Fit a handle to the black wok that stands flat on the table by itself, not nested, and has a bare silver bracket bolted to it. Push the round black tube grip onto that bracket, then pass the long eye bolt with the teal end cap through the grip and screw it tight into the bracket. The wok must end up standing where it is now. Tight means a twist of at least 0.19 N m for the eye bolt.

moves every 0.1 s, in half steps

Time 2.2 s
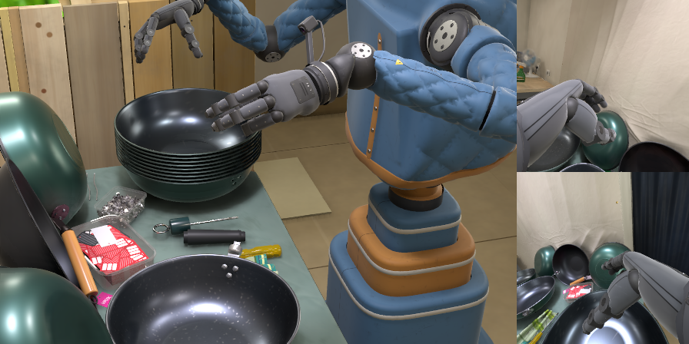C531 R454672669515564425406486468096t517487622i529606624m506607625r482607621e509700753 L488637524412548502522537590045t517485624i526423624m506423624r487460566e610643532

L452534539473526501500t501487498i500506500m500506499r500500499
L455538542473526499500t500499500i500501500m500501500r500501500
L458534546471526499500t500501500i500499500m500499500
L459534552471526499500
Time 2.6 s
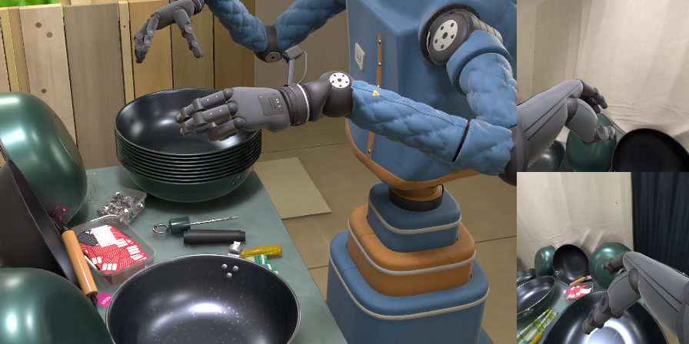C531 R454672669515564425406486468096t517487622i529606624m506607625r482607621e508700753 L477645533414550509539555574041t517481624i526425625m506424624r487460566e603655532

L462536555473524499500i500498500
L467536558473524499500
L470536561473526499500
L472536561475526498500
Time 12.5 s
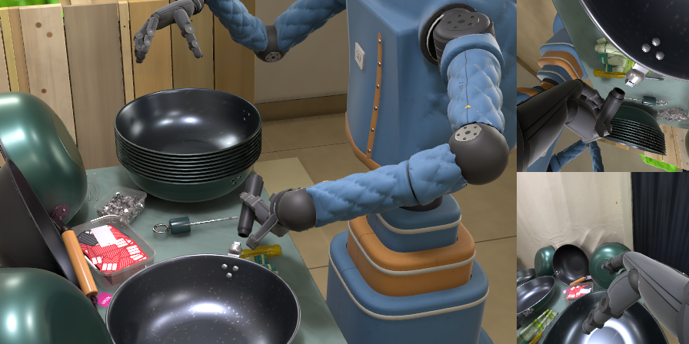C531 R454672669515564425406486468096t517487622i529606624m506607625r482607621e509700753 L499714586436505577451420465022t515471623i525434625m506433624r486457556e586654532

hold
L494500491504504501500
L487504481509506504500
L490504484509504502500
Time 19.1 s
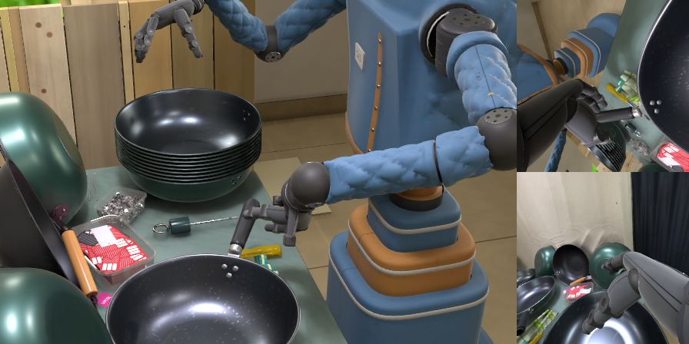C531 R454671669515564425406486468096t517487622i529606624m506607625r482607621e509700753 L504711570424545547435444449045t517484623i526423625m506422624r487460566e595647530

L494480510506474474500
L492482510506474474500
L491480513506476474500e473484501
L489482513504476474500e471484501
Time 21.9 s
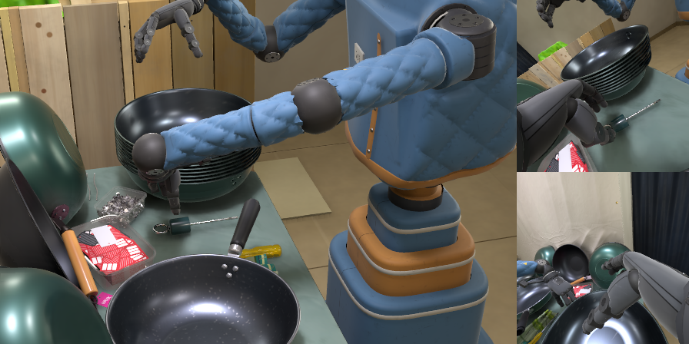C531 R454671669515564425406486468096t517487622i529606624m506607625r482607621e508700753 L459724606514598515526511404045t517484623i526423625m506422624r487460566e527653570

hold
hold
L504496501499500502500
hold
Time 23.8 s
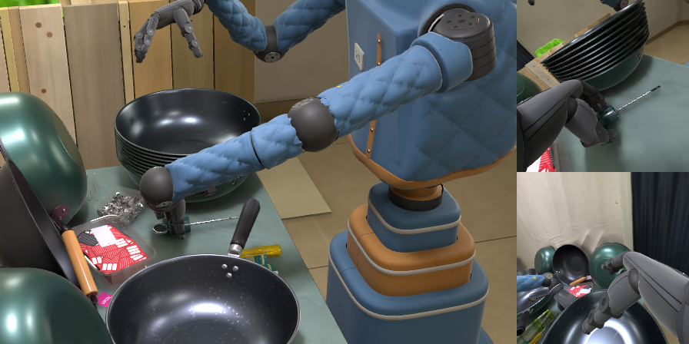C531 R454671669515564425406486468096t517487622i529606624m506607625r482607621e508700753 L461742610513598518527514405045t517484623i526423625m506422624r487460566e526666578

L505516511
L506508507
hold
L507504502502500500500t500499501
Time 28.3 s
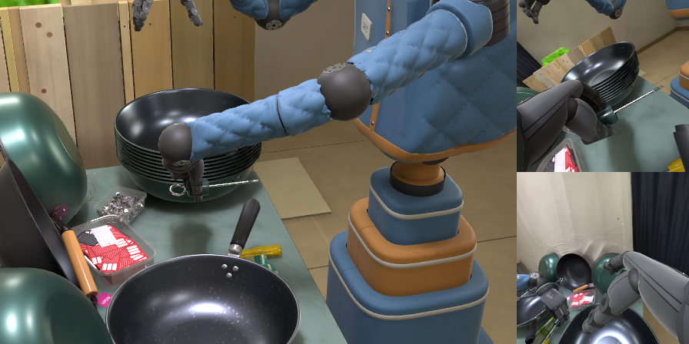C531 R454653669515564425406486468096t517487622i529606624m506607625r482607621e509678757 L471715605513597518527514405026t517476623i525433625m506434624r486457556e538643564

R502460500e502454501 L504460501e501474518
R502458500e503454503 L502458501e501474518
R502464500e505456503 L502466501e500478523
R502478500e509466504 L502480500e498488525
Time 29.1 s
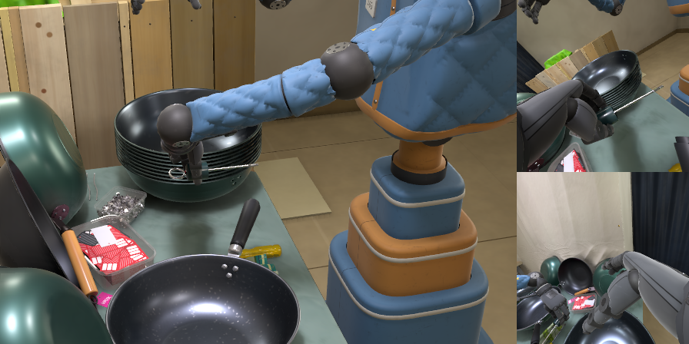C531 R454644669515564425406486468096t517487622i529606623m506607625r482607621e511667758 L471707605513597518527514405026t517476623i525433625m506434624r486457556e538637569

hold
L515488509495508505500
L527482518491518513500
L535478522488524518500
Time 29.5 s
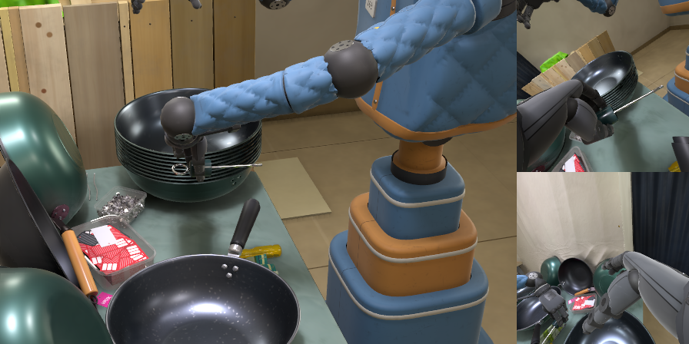C531 R454644669515564425406486468096t517487622i529606623m506607625r482607621e511667758 L473705607510599514520512403026t517476623i525433625m506434624r486457556e540634565

L537478524488528518500
L535480524486528518500
L535482524486528520500
L535484522486530520500
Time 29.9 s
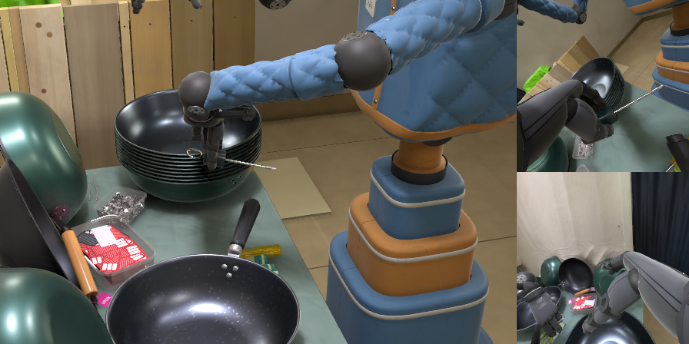C531 R454644669515564425406486468096t517487622i529606623m506607625r482607621e511667758 L480702611497600503498503400026t517476623i525433625m506434624r486457556e544628559

L534488520486530518500
L532490521488528518500
L532490521488528519500
L532492519486528518500
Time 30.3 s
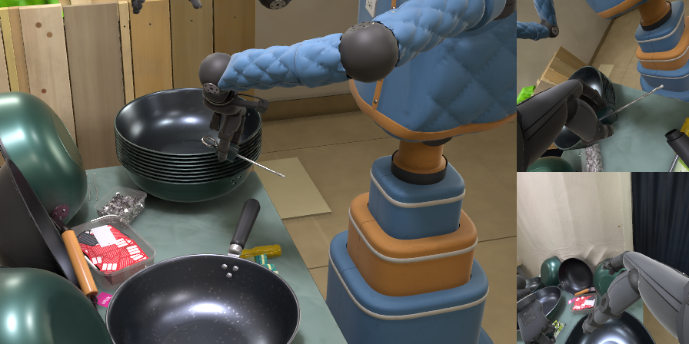C531 R454644669515564425406486468096t517487622i529606623m506607625r482607621e511667758 L487700616482598495476491403026t517476623i525433625m506434624r486457556e545623556

L531492517486528518500
L531494517486528518500
L531496517486528518500
L529498515486530520500
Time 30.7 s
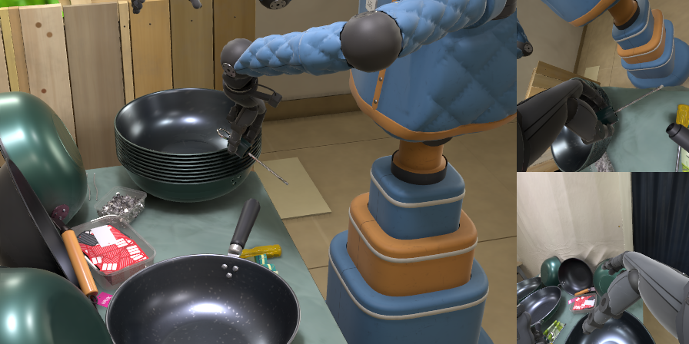C531 R454644669515564425406486468096t517487622i529606623m506607625r482607621e511666758 L493699619466594490458476412026t517476623i525433625m506434624r486457556e546618556

L529500515488530519500
L529500515488528518500
L528502513486528518500
L526502514486528520500
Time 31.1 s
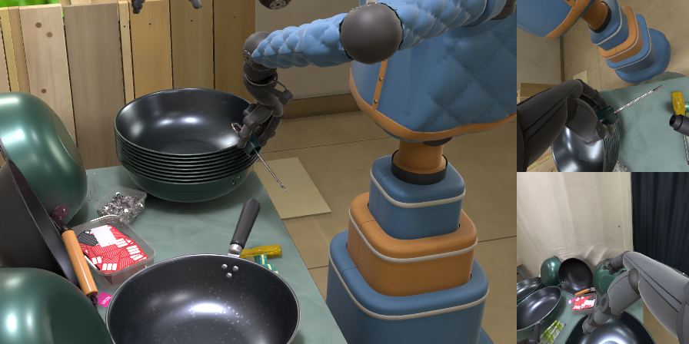C531 R454644669515564425406486468096t517487622i529606623m506607625r482607621e511666758 L498699622450586491445460427026t517476623i525433625m506434624r486457556e545615556

L528504512486528518500
L528504512486528518500
L525506510486528520500
L525508510486528520500
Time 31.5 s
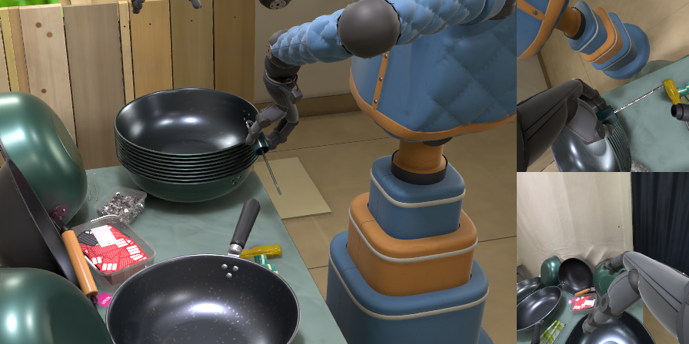C531 R454644669515564425406486468096t517487622i529606623m506607625r482607621e511666758 L503701625436577494438444445026t517476623i525433625m506434624r486457556e544613557

L523510511486528518500
L523512509486528518500e490504511
L523512509486530520500e492504508
L522512507486530520500
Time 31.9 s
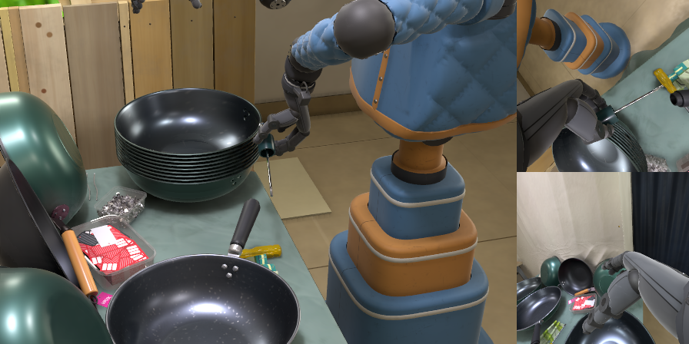C531 R454644669515564425406486468096t517487622i529606623m506607625r482607621e511666758 L507703627425566503437430466026t517476623i525433625m506434624r486457556e543614558

L522516505486528518500
L519518503486528518500e505538497
L517520504486526518500e511548493
L513518501489522515500e509538496
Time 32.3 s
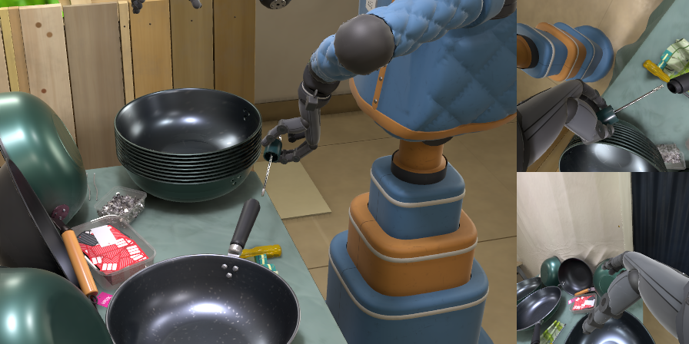C531 R454644669515564425406486468096t517487622i529606623m506607625r482607621e511666758 L510707629418556513443419487026t517476623i525433625m506434624r486457556e544622558

L508512500493516512500e507526496
L506506500
hold
L502498500500500500500
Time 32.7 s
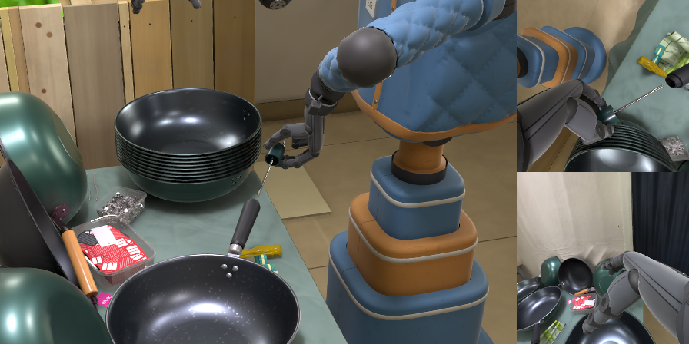C531 R454644669515564425406486468096t517487622i529606623m506607625r482607621e511667758 L511709629416552517446416494026t517476623i525433625m506434624r486457556e545626558

hold
L499500496
L489510482496498501500e514518490
L480520464492496502500e521524486
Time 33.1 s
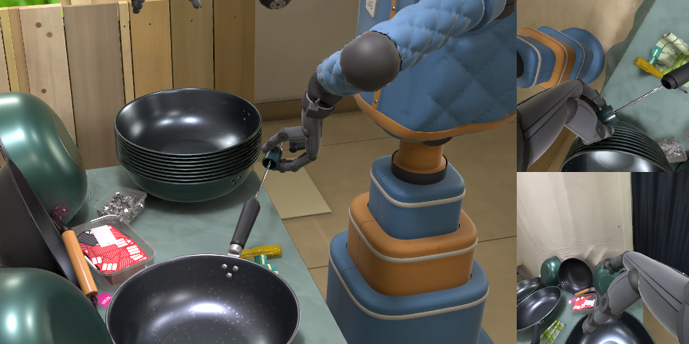C531 R454644669515564425406486468096t517487622i529606623m506607625r482607621e511666758 L509711626416552515447415495026t517476623i525433625m506434624r486457556e546627557

L479520443494496501500e536516470
L479518427e551508458
L482516420e553498458
L482514422e554500462
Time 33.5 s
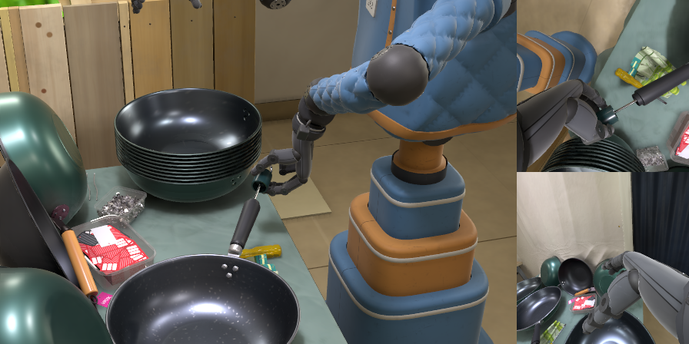C531 R454644669515564425406486468096t517487622i529606623m506607625r482607621e511666758 L504716610416552513447415496026t517476623i525433625m506434624r486457556e556629549

L486512436e543502473
L490508453
L494502477i499517494m500514493
hold
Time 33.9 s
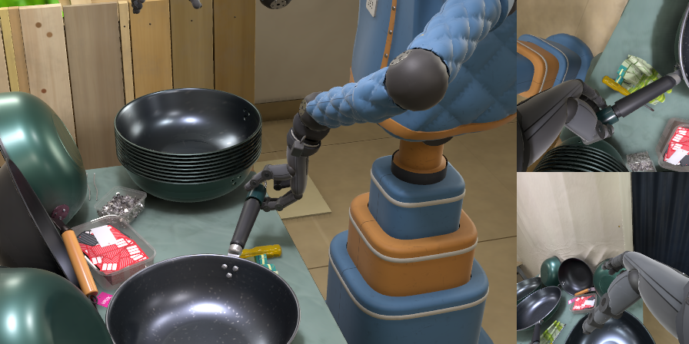C531 R454644669515564425406486468096t517487622i529606623m506607625r482607621e511666758 L502718601416552514447415496026t517476623i525434625m506434624r486457556e563629544

Lm500514494
Li499516495
L502498501498500500500
L504502501492500502500
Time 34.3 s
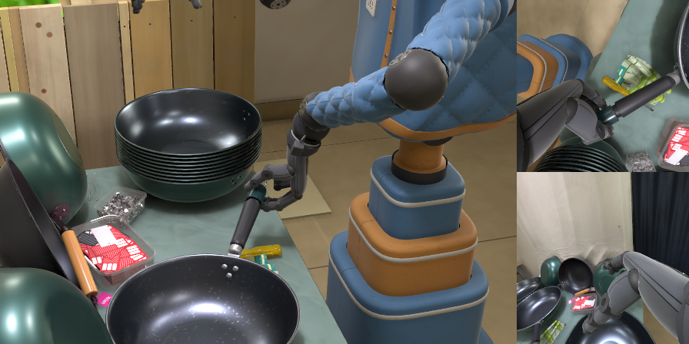C531 R454644669515564425406486468096t517487622i529606623m506607625r482607621e511666758 L502718601415552513448415497026t517477623i525434625m506435624r486457556e562629544

L505504503488500503500
L503502503492500502500
L502498500
hold
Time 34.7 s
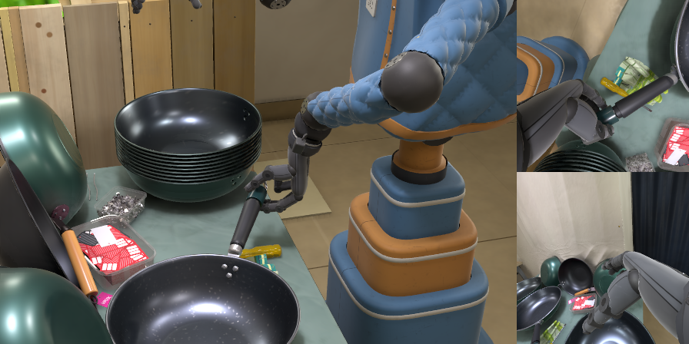C531 R454644669515564425406486468096t517487622i529606623m506607625r482607621e511666758 L502719601415551510449414501026t517477623i525434625m506435624r486457556e561631546

L502496500502500500500
L502492500504500499500
L501490498506500499500
L501490498506500499500
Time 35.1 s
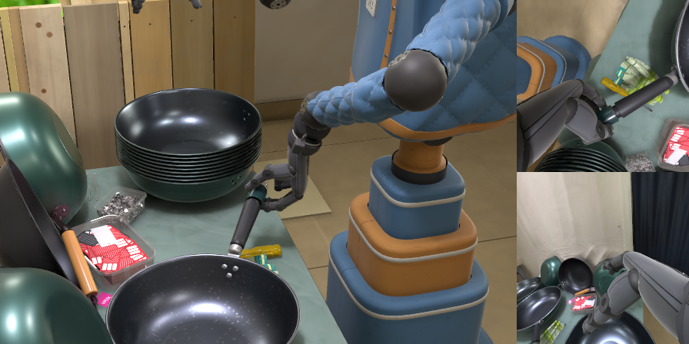C531 R454644669515564425406486468096t517487622i529606623m506607625r482607621e511666758 L502718601415552512448415498026t517477623i525434625m506435624r486457556e562630545

L500492498504500499500
L500494498504500499500
L501496498504500499500
L501496498506500499500
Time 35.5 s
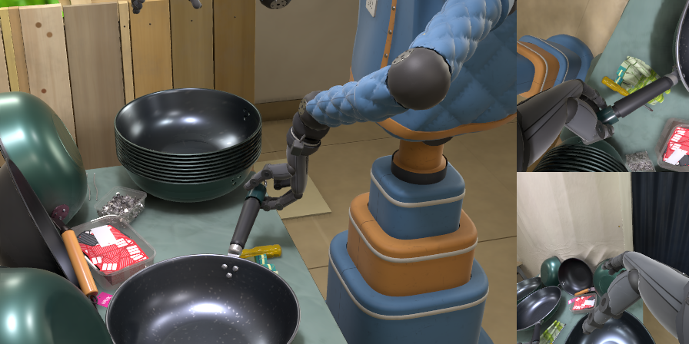C531 R454644669515564425406486468096t517487622i529606623m506607625r482607621e511666758 L502717601416552514447416495026t517477623i525434625m506435624r486457556e563628544

L501496498506500499500
L501496498504500499500
L501496498504500499500
hold
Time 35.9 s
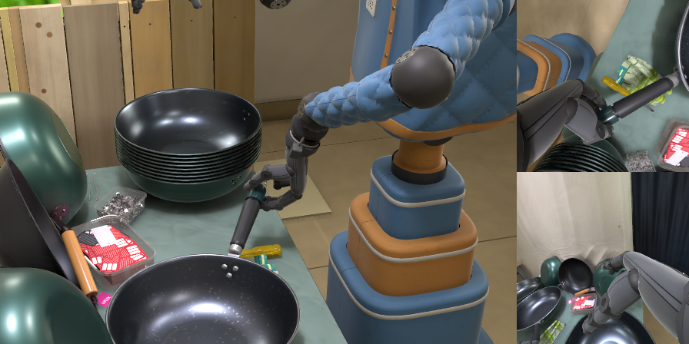C531 R454644669515564425406486468096t517487622i529606623m506607625r482607621e511666758 L502717600416553516446416492026t517477623i525434625m506434624r486457556e565628543

hold
hold
L502492500504502499500
L501488498508502498500
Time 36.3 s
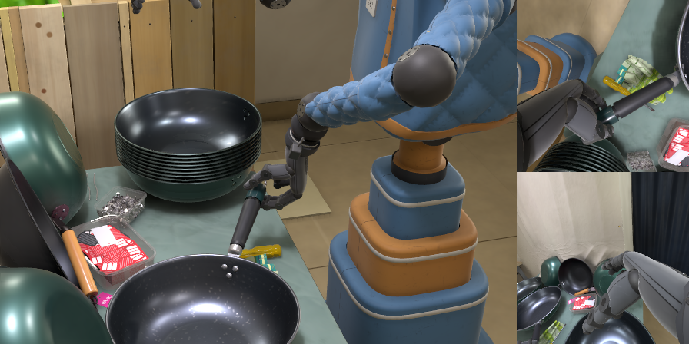C531 R454644669515564425406486468096t517487622i529606623m506607625r482607621e511666758 L502716600417553517445417491026t517477623i525434625m506434624r486457556e565627543

L501486496510500498500
L501486496510500498500
L500490498508500498500
L502496500t503469490i499517494m500514494
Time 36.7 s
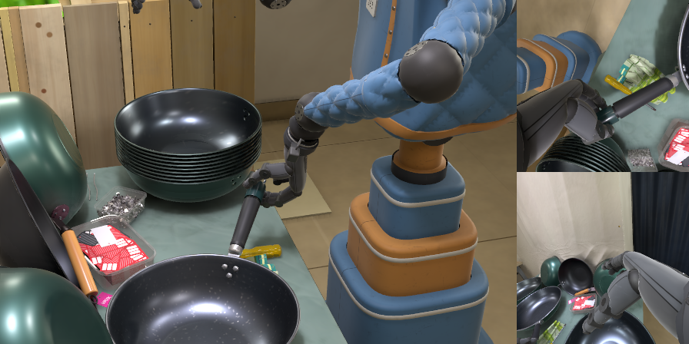C531 R454644669515564425406486468096t517487622i529606623m506607625r482607621e511666758 L502714599418553521444418486026t518477624i525434625m506435624r486457556e567624541

L502498500500502500500t503471491m500513494
hold
L502498500499500502500
Li499516495
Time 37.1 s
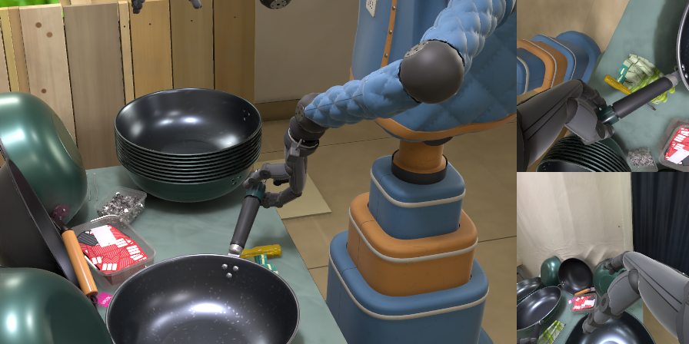C531 R454644669515564425406486468096t517487622i529606623m506607625r482607621e511666758 L502714599417552521444418486026t517477624i525434625m506435624r486457556e567624541

L502498500498498500500
L500498502498498499500t504467489i499518494m500515494
L500498502500498498500t504464487i498520493m500516493r500500501
Lt503470490i499517494m500513494
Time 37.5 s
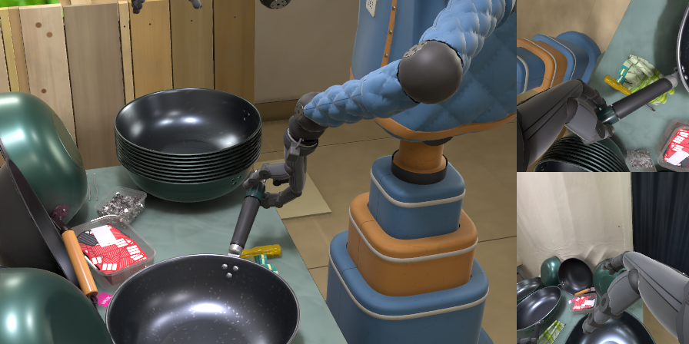C531 R454644669515564425406486468096t517487622i529606623m506607625r482607621e511666758 L502714599418553519444418486026t517477624i525434625m506435624r486457556e567625541

L502496500502498500500t503471491i499516495m500513495
hold
L501498498502502500500
hold
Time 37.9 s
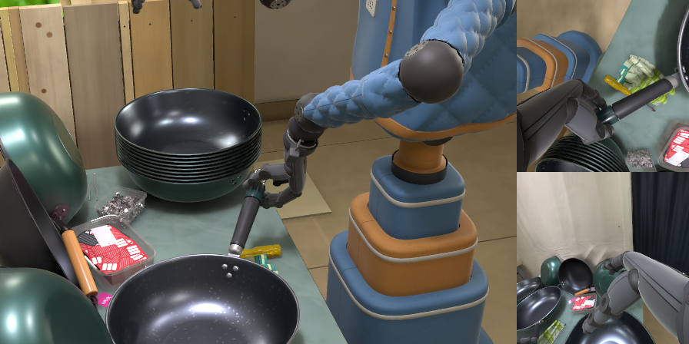C531 R454644669515564425406486468096t517487622i529606623m506607625r482607621e511666758 L501714598418553520444419485026t517477624i525434625m506434624r486457557e567624541

L502498500500502502500
hold
L502498500498500500500
hold
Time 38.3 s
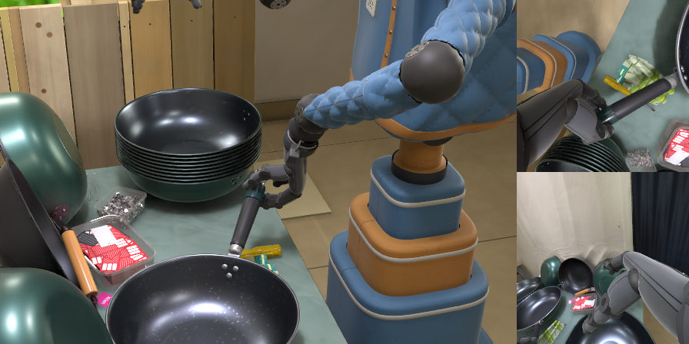C531 R454644669515564425406486468096t517487622i529606623m506607625r482607621e511666758 L501714598418553520444418486026t517477624i525434625m506434624r486457557e567624541

hold
L500498500500498500500
Le492494502
L502498500
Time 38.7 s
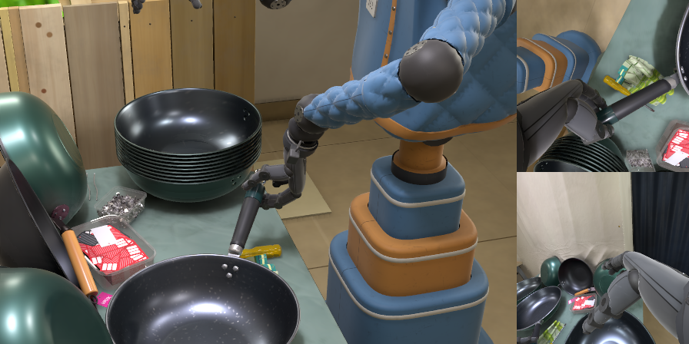C531 R454644669515564425406486468096t517487622i529606623m506607625r482607621e511666758 L501715598418553520444418485026t517477624i525434625m506434624r486457557e567624541

L502498500500502500500
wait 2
Lt502478494i499513496m500510496
Lt501492499i500504499m500504499
Lt500501500i500499500m500499500
Lt500501500i500499500
Lt500501500i500498500m500498500
Lt500502500i500498500m500498500
Lt500505500i501494500m500494500r500501501
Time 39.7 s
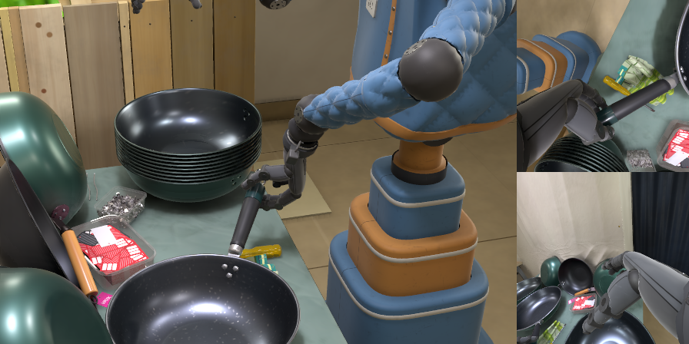C531 R454644669515564425406486468096t517487622i529606623m506607625r482607621e511666758 L501715598418553520444419486032t517480624i526431625m506432624r486457557e567624541

Lt500509500i501489500m500489500r500501505
Lt500506500i501491500
Lr500501505
Lr500501505
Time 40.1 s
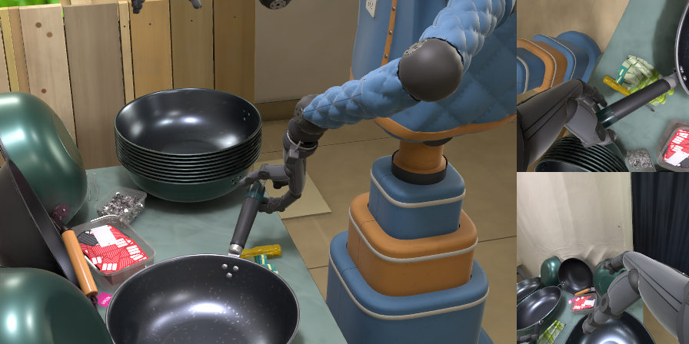C531 R454644669515564425406486468096t517487622i529606623m506607625r482607621e511666758 L501715597418553520444419486049t517486624i526421625m506421624r487458562e567624541

hold
L506494500t500499500r500501503
L528480503r500501502
L547466505502500500500
